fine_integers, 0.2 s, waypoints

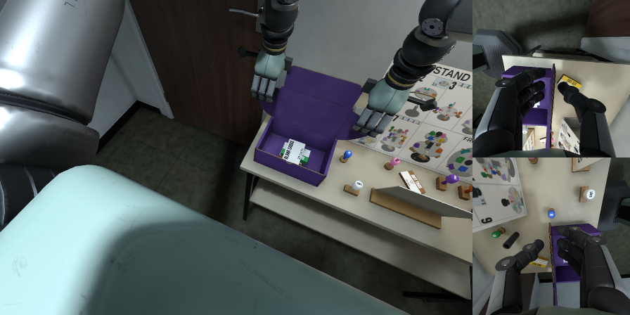R 617 -135 188, -1 -1 -100, -100 1 1, 21, tips 0 -21 145, 23 18 146, 0 17 147, -23 18 147. L 618 161 186, 0 1 -100, 100 -1 0, 20, tips 0 20 145, 23 -18 146, 0 -18 146, -23 -18 147. Base. Head 25 60. Camera 117 28 665, 45 21 -87, 42 -91 0
61669,-13483,18806,22005,-22284,4,2083,0,-2149,14465,2303,1779,14646,0,1704,14677,-2303,1757,14669,61766,16058,18592,-22272,-22012,-154,2049,0,2015,14485,2303,-1798,14643,0,-1803,14642,-2303,-1781,14660,0,0,0,4367,10438

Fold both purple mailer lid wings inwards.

61686,-13404,18721,22012,-22295,19,1299,0,-1750,14465,2303,1280,14646,0,1205,14677,-2303,1258,14669,61772,16096,18591,-22269,-22006,-152,1191,0,1515,14485,2303,-1307,14642,0,-1312,14642,-2303,-1281,14660,0,4,3,4366,10438
